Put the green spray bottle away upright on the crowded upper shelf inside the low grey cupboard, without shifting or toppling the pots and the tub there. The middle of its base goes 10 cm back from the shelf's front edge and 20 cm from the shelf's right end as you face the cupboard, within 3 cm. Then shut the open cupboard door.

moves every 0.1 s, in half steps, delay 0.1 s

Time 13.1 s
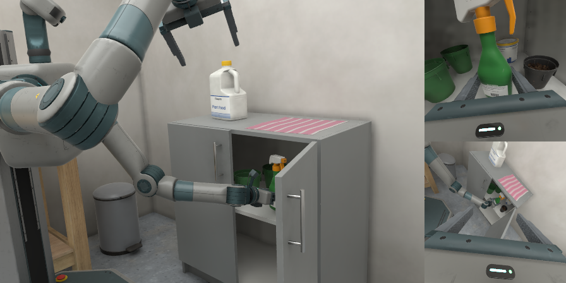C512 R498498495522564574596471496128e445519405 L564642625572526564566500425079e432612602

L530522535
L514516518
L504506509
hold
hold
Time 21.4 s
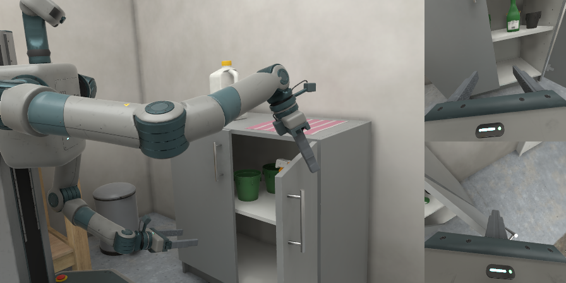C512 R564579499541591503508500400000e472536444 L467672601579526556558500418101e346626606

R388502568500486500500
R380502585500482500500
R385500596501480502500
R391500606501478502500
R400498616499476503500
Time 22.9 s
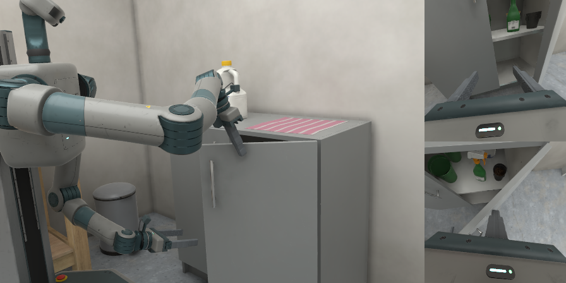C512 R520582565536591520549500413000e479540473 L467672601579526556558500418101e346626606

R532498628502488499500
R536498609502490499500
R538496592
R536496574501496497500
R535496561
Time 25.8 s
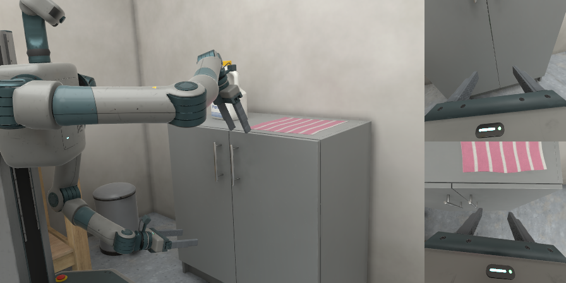C512 R520566590535590526560500420075e481529493 L467672601579526556558500418101e346626606

hold
R497496499
hold
hold
hold
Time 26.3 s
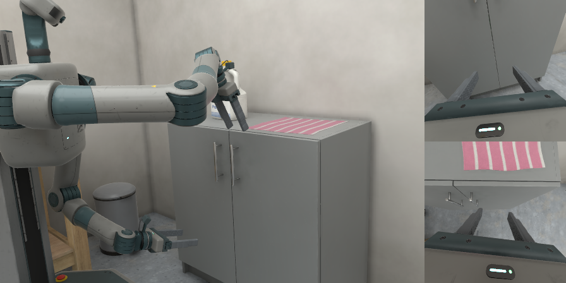C512 R518564588534591525559500420075e481528492 L467672601579526556558500418101e346626606

hold
hold
R498498501
hold
hold
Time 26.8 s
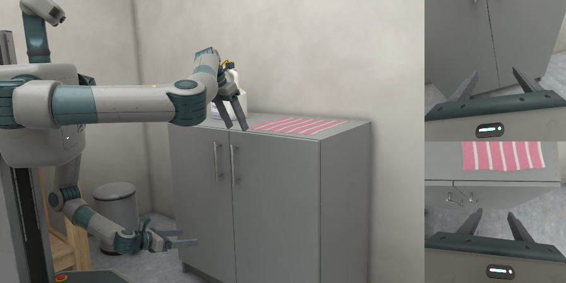C512 R518564588534591525559500420075e481528492 L467672601579526556558500418101e346626606

done
